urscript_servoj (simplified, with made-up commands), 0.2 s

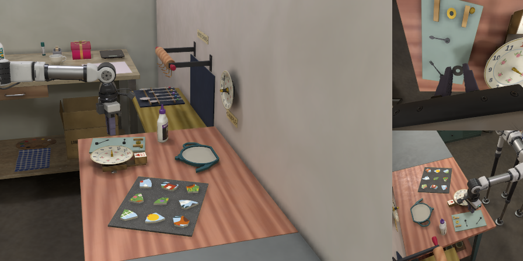R joints -89 83 94 93 97 86 -19, 643 362 78, 1 -1 -100, 25 -97 1, 22. Torso joints 631. Base. Camera 549 -1207 744, 24 89 -39, 97 -26 1
servoj([-1.5550, 1.4459, 1.6427, 1.6196, 1.6886, 1.4971, -0.3255])
rq_move(204)
set_torso([0.631])
set_base([0.000, 0.000, 0.0000])

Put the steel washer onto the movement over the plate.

servoj([-1.5803, 1.4370, 1.6329, 1.7924, 1.6970, 1.5372, -0.5319])
rq_move(207)
set_torso([0.635])
